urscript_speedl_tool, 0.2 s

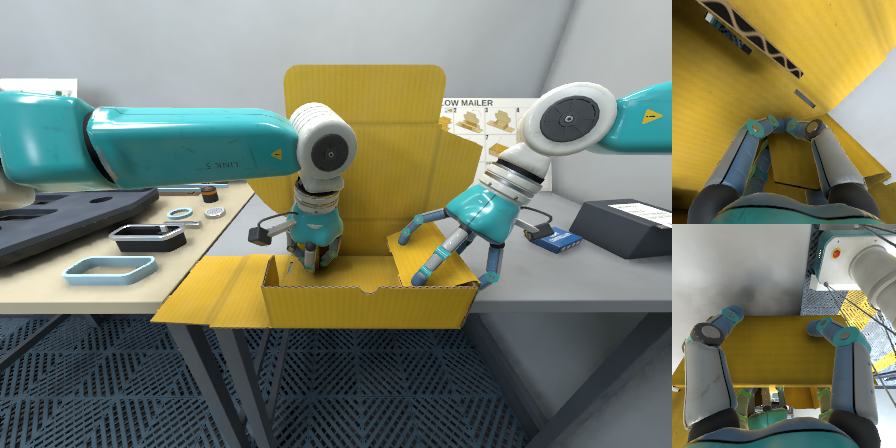R 151 221 274, -41 91 1, -66 -29 -70, 117, tips 0 -62 124, 41 0 123, 0 69 123, -63 0 122. L -41 253 326, -11 97 20, -99 -12 5, 1, tips 0 7 123, 6 0 122, 0 -8 123, -7 0 120. Base. Head 0 29. Camera 1089, 0 48 88, 100 0 0

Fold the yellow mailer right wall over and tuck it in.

speedl(in_tool([0.006, -0.006, -0.001, 0.17, 0.18, 0.00]), a=5) # right
rq_move(59) # right
set_thumb([0.000, 0.011, 0.001]) # right
set_index([-0.008, 0.000, 0.002]) # right
set_middle([0.000, -0.015, 0.001]) # right
set_ring([0.007, 0.000, -0.002]) # right
speedl(in_tool([0.000, 0.000, 0.000, 0.00, 0.00, 0.00]), a=5) # left
rq_move(255) # left
set_thumb([0.000, 0.000, 0.000]) # left
set_index([0.000, 0.000, 0.000]) # left
set_middle([0.000, 0.000, 0.000]) # left
set_ring([0.000, 0.000, 0.000]) # left
set_base([0.000, 0.000, 0.00])
set_head([0.00, 0.00])
